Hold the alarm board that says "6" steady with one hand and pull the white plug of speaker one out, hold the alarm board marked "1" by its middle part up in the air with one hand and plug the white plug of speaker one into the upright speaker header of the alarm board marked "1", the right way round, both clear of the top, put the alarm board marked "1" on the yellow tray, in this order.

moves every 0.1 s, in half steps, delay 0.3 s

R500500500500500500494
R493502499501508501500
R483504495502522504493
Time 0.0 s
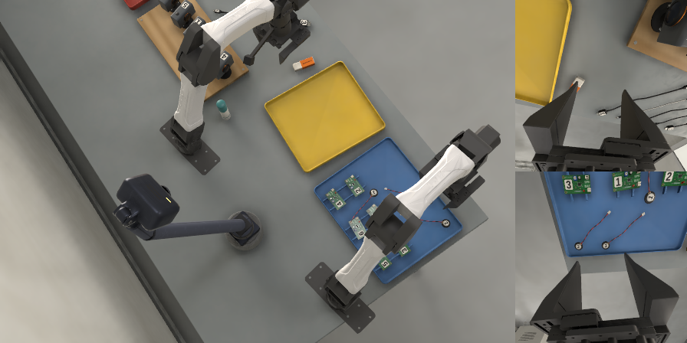C572 R559933359499600500431499573075 L457939466498600498431500573075

R461510488503542508500
R443514482506564511494
R430514481509578514500
R426514485508582515494
R425518487506582517500
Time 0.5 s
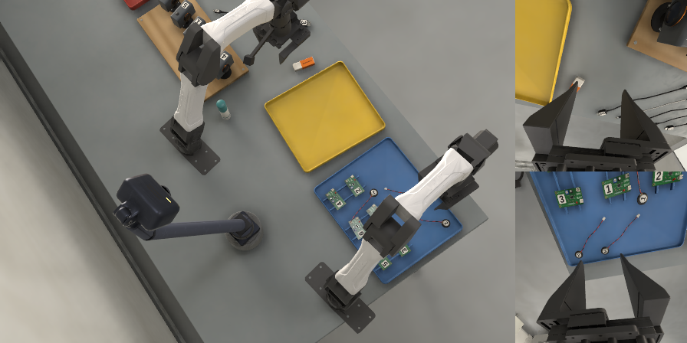C572 R555935357495600501446496584056 L457939466498600498431500573075

R425522487505582518500
R426522485506582520500
R429522488506582520500
R430526486506582520500
R429532485506582522500
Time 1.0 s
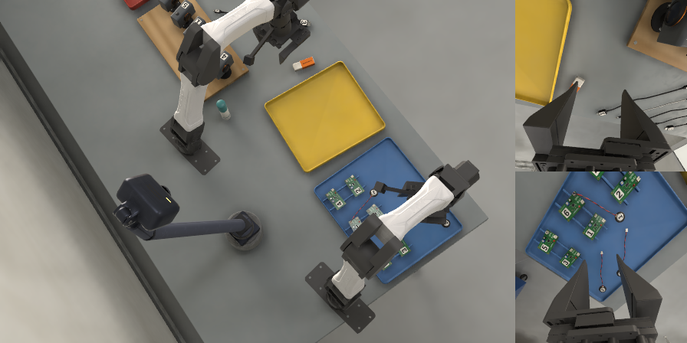C572 R537939353486598512511489599050 L457939466498600498431500573075

R429534485508582524500
R430534486506580525500
R440530488506568522500
R459524491506548517500
R479514496506526508500
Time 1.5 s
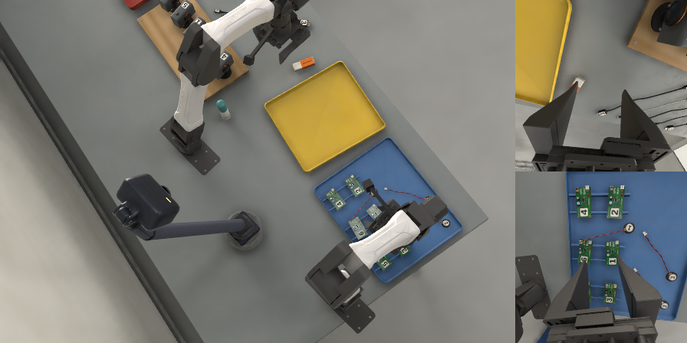C572 R519945350481594528571494570050 L457939466498600498431500573075

hold
hold
R499500504501500499500
hold
hold
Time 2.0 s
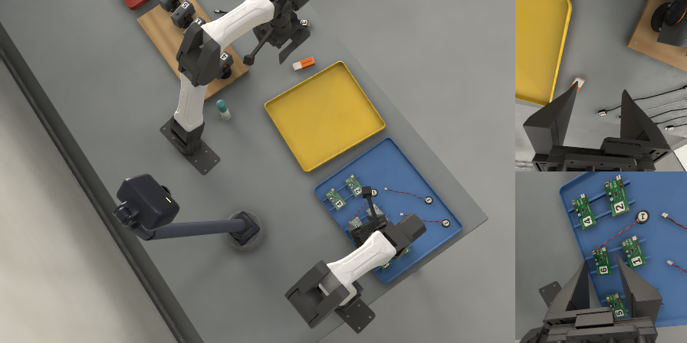C572 R512949347481592536589501546050 L457939466498600498431500573075

hold
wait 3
R501514496505500491494
R504528490508498483500
R503538489507498484500
R505538494505498489500
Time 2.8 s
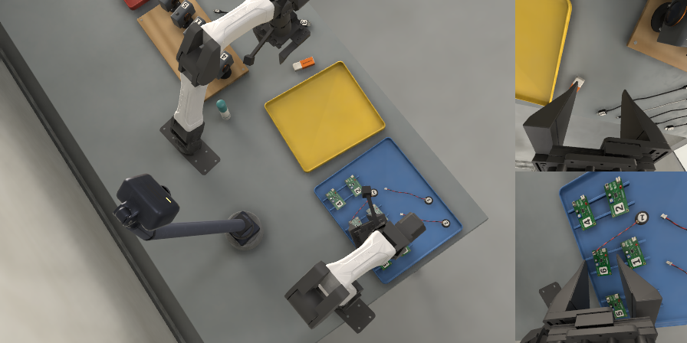C572 R512948348482591536589500545050 L457939466498600498431500573075

R507534498503500494500
R506528500
R504518501
hold
R504514496497502497496
